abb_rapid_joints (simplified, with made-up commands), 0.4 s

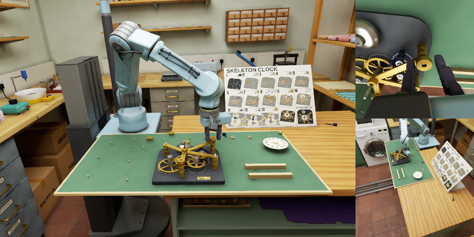R joints 77 43 51 100 -57 66 -136, 429 -358 90, 0 0 -100, 96 30 0, 32. Torso joints 522. Base. Camera 364 -1122 482, -6 92 -38, 100 4 -5
MoveAbsJ [77.4,42.6,50.9,100.4,-57.5,66.4,-136.3], v10, fine, tool0;
g_MoveTo 32.5;
Set_torso [522.3];
Set_base [0.0,0.0,0.0];

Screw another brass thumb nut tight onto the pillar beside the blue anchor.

MoveAbsJ [84.7,54.4,69.5,98.0,-78.1,81.5,-169.2], v200, fine, tool0;
g_MoveTo 20.5;
Set_base [0.0,0.1,0.0];
